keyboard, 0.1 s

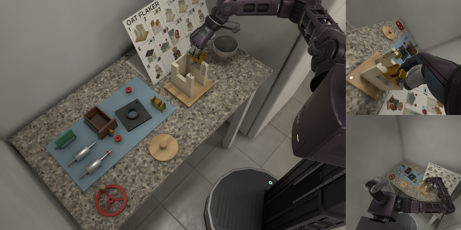R 98 816 751, -16 98 14, -70 -1 -72, 19, tips 13 23 104, 20 54 105, 6 55 105, -9 36 47, -18 35 43. Base. Camera 1001, 0 87 50, 100 0 0

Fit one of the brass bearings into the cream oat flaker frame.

> f4 x15
